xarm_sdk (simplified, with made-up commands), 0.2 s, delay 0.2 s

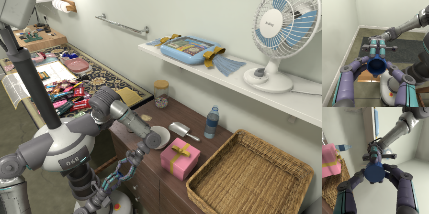R 300 88 197, 3 88 47, -1 -47 88, 25, tips 0 -20 96, 8 16 96, -8 16 96. L 303 95 201, -2 -88 -47, -100 3 0, 28, tips 0 23 96, 8 -16 97, -8 -17 97. Camera 665 -44 807, -56 54 -63, 69 72 0
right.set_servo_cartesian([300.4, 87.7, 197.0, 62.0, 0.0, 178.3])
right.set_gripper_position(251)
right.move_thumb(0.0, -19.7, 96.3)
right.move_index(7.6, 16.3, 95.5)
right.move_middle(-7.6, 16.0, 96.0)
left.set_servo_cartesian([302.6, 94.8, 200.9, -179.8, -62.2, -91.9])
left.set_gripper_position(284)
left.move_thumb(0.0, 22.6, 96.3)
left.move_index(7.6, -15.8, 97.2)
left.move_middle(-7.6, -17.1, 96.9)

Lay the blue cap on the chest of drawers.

right.set_servo_cartesian([300.4, 87.8, 197.1, 61.9, 0.0, 178.3])
right.set_gripper_position(124)
right.move_thumb(0.0, -20.3, 96.8)
right.move_index(7.6, 16.4, 95.6)
left.set_servo_cartesian([302.4, 94.8, 200.8, -179.8, -62.2, -91.8])
left.set_gripper_position(110)
left.move_thumb(0.0, 7.2, 91.4)
left.move_index(7.6, -4.5, 92.8)
left.move_middle(-7.6, -4.6, 92.7)
